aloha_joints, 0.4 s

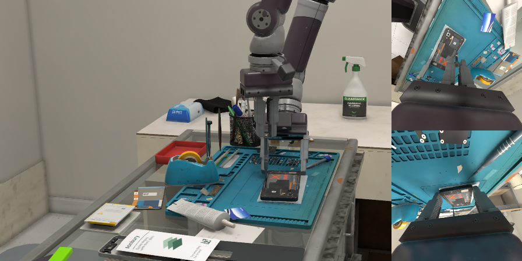R joints -20 43 56 63 76 37 -148, 402 74 25, -8 60 -80, -99 -14 0, 74. L joints -1 22 34 100 0 24 -61, 415 182 139, 0 0 -100, 88 47 0, 14. Torso joints 915. Base. Camera 121 1414 486, 33 -91 -26, -94 -33 -3
[-0.019, 0.379, 0.594, 1.747, 0.005, 0.415, -1.067, 0.15, -0.347, 0.745, 0.969, 1.093, 1.330, 0.651, -2.586, 0.79, 0.915, 0.000, 0.000, 0.000]

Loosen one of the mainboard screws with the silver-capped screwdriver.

[-0.025, 0.379, 0.597, 1.748, 0.001, 0.411, -0.158, 0.00, -0.346, 0.744, 0.970, 1.093, 1.331, 0.652, -2.589, 0.72, 0.915, 0.000, 0.000, 0.000]
